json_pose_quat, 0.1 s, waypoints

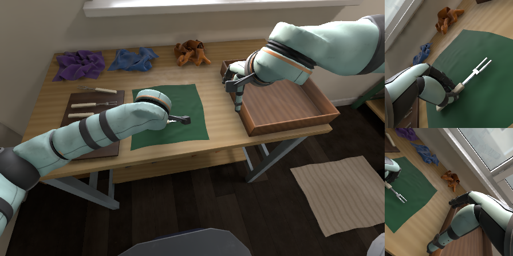R 488 -188 170, 0 0 -100, 100 0 0, 81, tips 13 -10 103, 18 89 104, 3 90 105. L 538 2 19, 0 0 -100, -100 0 0, 8, tips 13 -29 104, 18 -48 105, 3 -49 105. Base. Camera 201 -17 488, 52 -14 -84, -18 -98 5
{"right": {"position": [0.488, -0.188, 0.170], "rotation": [0.001, -0.707, -0.707, 0.001], "gripper": 0.081, "thumb": [0.013, -0.010, 0.103], "index": [0.018, 0.089, 0.104], "middle": [0.003, 0.090, 0.105]}, "left": {"position": [0.538, 0.002, 0.019], "rotation": [0.001, 0.707, -0.707, -0.001], "gripper": 0.008, "thumb": [0.013, -0.029, 0.104], "index": [0.018, -0.048, 0.105], "middle": [0.003, -0.049, 0.105]}, "base": [0.000, 0.000, 0.000]}

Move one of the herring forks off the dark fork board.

{"right": {"rotation": [0.000, -0.707, -0.707, 0.000]}, "left": {"position": [0.538, 0.002, 0.014], "rotation": [0.001, 0.707, -0.707, 0.000], "gripper": 0.000, "thumb": [0.016, -0.047, 0.097], "index": [0.017, -0.034, 0.099], "middle": [0.003, -0.042, 0.102]}, "base": [-0.001, -0.001, 0.000]}
